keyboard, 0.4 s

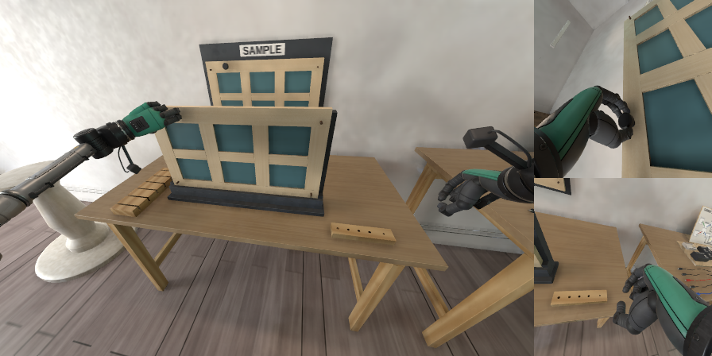R 385 290 304, -24 95 21, 62 -2 79, 8, tips 18 30 106, 18 63 108, 7 43 74, -10 40 66, -21 39 60. L -323 151 613, 19 1 98, -91 36 17, 23, tips 14 -27 124, 25 -65 126, 6 -65 125, -9 -40 59, -21 -40 54. Base. Head 10 24. Camera 1273, -2 56 83, 100 3 0

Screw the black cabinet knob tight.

L> i5 j28 x15 ring -1 -2 -3 little -1 -2 -3
